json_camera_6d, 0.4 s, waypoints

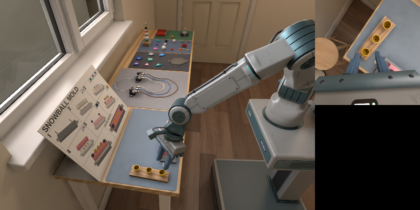R 19 207 769, -25 84 49, -51 -54 67, 36. Base. Camera 740, -3 -76 -64
{"arm": {"position": [0.019, 0.207, 0.769], "rotation": [-0.822, 0.083, -0.564, -0.512, -0.541, 0.667], "gripper": 0.036}, "base": [0.000, 0.000, 0.000]}

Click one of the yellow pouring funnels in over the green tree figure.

{"arm": {"position": [0.019, 0.233, 0.779], "rotation": [-0.669, 0.096, -0.737, -0.689, -0.452, 0.567], "gripper": 0.036}, "base": [0.000, 0.000, 0.000]}
